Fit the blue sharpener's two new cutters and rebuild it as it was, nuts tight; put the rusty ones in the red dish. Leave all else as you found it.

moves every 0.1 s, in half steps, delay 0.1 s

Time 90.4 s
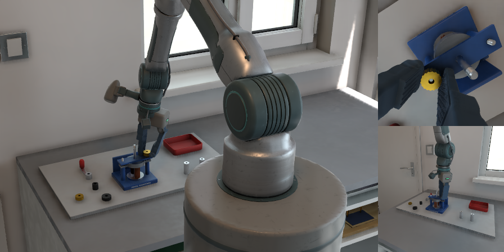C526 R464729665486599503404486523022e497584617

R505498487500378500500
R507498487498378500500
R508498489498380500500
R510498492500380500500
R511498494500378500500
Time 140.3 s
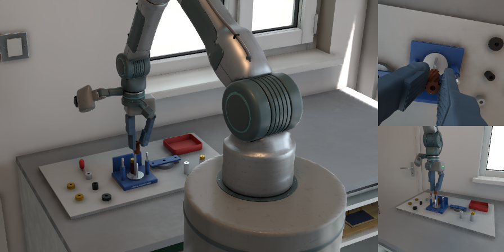C526 R459716654499600500406499465015e491575607

R502462502
R513486519
R525494538
R542498565
R555498586
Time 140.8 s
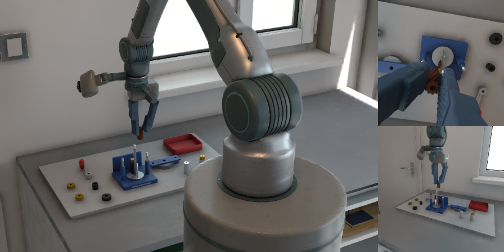C526 R462708659500600499406499465015e495570605

R562498598
R562498600
R560496597
R560500597
R559518597
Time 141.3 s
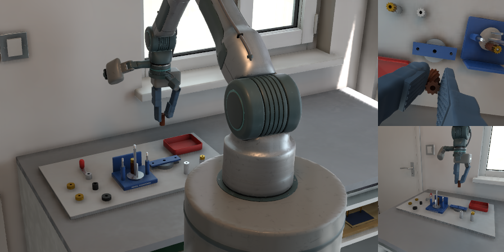C526 R478708686499600499406499465015e504579617

R557544593
R546576576
R530596553
R514586523
R503560505
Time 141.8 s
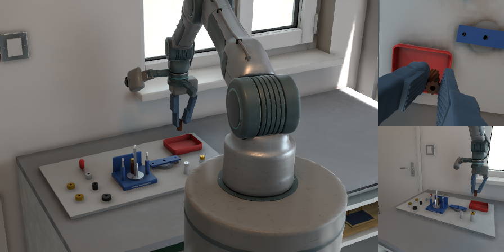C526 R490726706499600498406499465015e511602630

R499528496
hold
hold
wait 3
R497496495
hold
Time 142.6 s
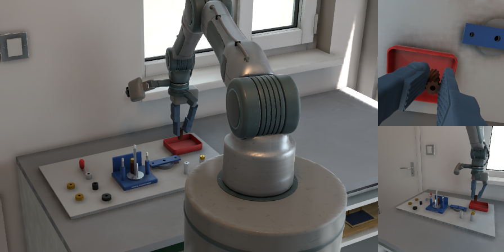C526 R491732706499600499406499465015e511609632

hold
hold
R498516498
R500536498
R500548498
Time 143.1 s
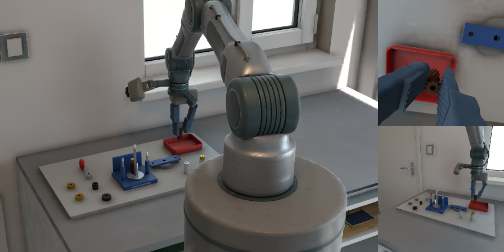C526 R490733706499600499406499465015e511609632

R500542498
R499528496
R498514498
R498502500
hold
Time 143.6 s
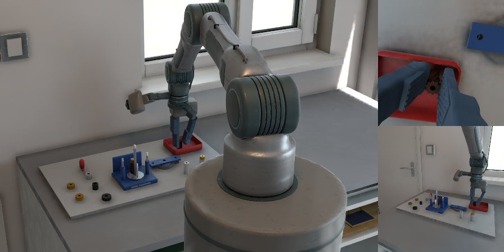C526 R490743706500600499406499465015e510618634

R501498496
hold
R501498496500500500510
hold
hold
hold
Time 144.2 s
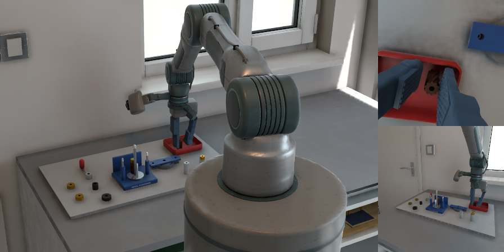C526 R490743706499600499406499465025e511618634

hold
R497496495
R495492495
R496474497
R498456498
R500450498
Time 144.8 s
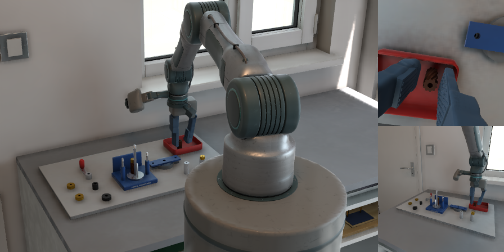C526 R490740706499600499406499465025e510616634

R502460492
R510476478
R523492458
R540498432500498500500
R552496412
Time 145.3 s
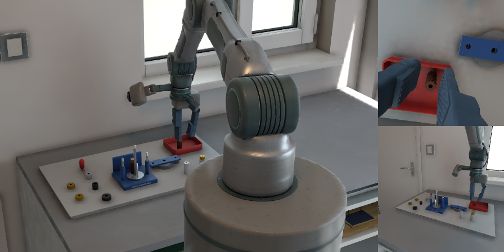C526 R493734700499600500406499465025e512606632

R558496401500498500500
R556496403
R544498423498498498500
R531498447498498498500
R516498472
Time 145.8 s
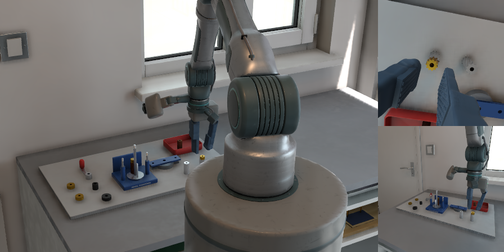C526 R506734678500600500407500463025e518589627

R504498489
hold
hold
R498518498
R500538498
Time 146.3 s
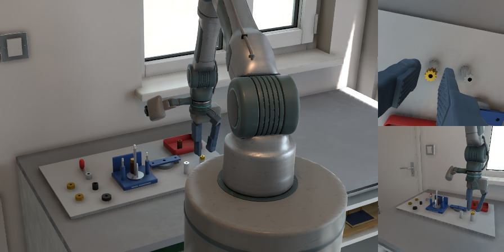C526 R508734676500600500407500463025e518587626

R500548498
R500544500
R500528498
R502512498
hold
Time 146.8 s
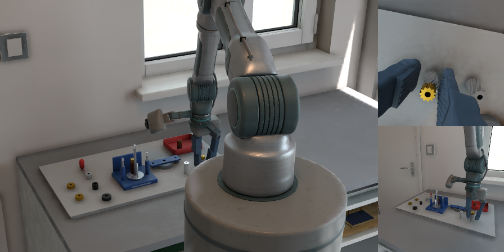C526 R508745676500600499407500463025e518596630

hold
R500496498500500500482
hold
hold
hold
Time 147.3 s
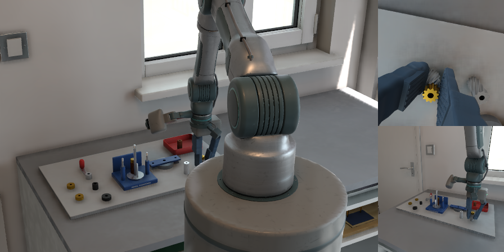C526 R508745676500600499407500463016e518596630

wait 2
R499490496
R499480496
R500466498
R498456498
R495452495
